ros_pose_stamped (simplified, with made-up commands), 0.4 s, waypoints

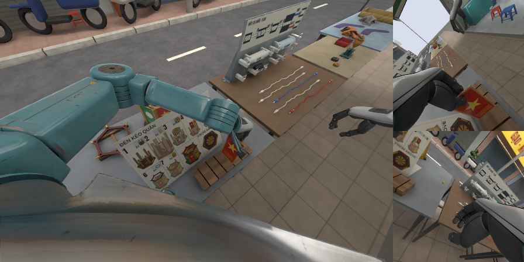R 520 -430 238, 3 -1 -100, 81 59 2, 21, tips 15 29 124, 24 65 125, 6 65 125. L 387 -63 217, 0 0 -100, -78 63 0, 0, tips 15 -39 124, 24 -54 126, 7 -54 126. Base. Head 15 56. Camera 108 19 647, 54 15 -83, 26 -97 0
right_pose: {position: {x: 0.5201, y: -0.4299, z: 0.2377}, orientation: {x: 0.455, y: 0.891, z: 0.005, w: 0.016}}
right_gripper: {position: 0.0213}
right_thumb: {thumb_x: 0.0150, thumb_y: 0.0286, thumb_z: 0.1240}
right_index: {index_x: 0.0240, index_y: 0.0649, index_z: 0.1250}
right_middle: {middle_x: 0.0059, middle_y: 0.0649, middle_z: 0.1250}
left_pose: {position: {x: 0.3872, y: -0.0626, z: 0.2166}, orientation: {x: 0.433, y: -0.901, z: 0.000, w: 0.001}}
left_gripper: {position: 0.0002}
left_thumb: {thumb_x: 0.0152, thumb_y: -0.0386, thumb_z: 0.1244}
left_index: {index_x: 0.0236, index_y: -0.0538, index_z: 0.1258}
left_middle: {middle_x: 0.0066, middle_y: -0.0537, middle_z: 0.1258}
base: {forward: 0.0000, left: 0.0000, turn_left: 0.000}
head: {pan: 0.263, tilt: 0.978}

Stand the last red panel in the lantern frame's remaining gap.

right_gripper: {position: 0.0220}
right_thumb: {thumb_x: 0.0151, thumb_y: 0.0286, thumb_z: 0.1240}
right_middle: {middle_x: 0.0059, middle_y: 0.0649, middle_z: 0.1249}
left_pose: {position: {x: 0.4283, y: 0.0202, z: 0.3475}, orientation: {x: 0.580, y: -0.814, z: 0.003, w: -0.004}}
left_gripper: {position: 0.0000}
left_thumb: {thumb_x: 0.0161, thumb_y: -0.0457, thumb_z: 0.1225}
left_index: {index_x: 0.0228, index_y: -0.0503, index_z: 0.1246}
left_middle: {middle_x: 0.0062, middle_y: -0.0503, middle_z: 0.1243}
head: {pan: 0.261, tilt: 0.978}
